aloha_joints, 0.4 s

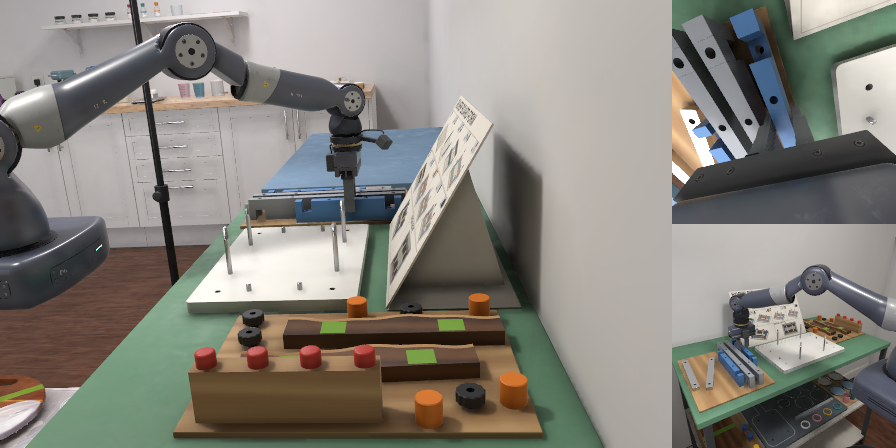R joints -33 76 29 0 75 34, 615 364 42, 0 0 -100, -1 -100 0, 24. Torso joints 509. Base. Camera 736 -913 379, -12 95 -28, 99 10 -7
[-0.580, 1.320, 0.513, 0.000, 1.306, 0.589, 0.22, 0.509, 0.000, 0.000, 0.000]

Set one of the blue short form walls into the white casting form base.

[-0.580, 1.313, 0.517, 0.000, 1.310, 0.590, 0.00, 0.509, 0.000, 0.000, 0.000]
